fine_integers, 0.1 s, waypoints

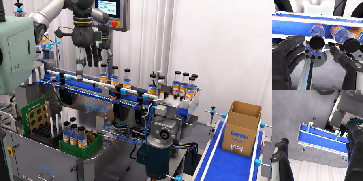R 445 -190 840, 0 0 -100, 0 100 0, 126, tips 0 -75 145, 23 74 147, 0 74 147, -23 74 147. L 341 762 573, -1 4 -100, 92 -39 -2, 54, tips 0 36 144, 23 -34 147, 0 -35 147, -23 -34 146. Base. Camera 660 -1035 1146, -4 91 -40, 100 6 4
44548,-19009,83970,2,31395,72,12610,0,-7530,14509,2303,7362,14674,0,7362,14674,-2303,7362,14674,34093,76207,57263,-25918,-17121,-230,5369,0,3645,14439,2303,-3439,14656,0,-3493,14657,-2303,-3422,14635,0,0,0

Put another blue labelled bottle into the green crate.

44600,-19031,83968,1,31392,85,12610,0,-7528,14510,2303,7360,14675,0,7360,14675,-2303,7360,14675,34009,76283,56726,-25886,-17107,-357,5319,0,3602,14434,2303,-3459,14574,0,-3511,14649,-2303,-3430,14628,-4,7,-13
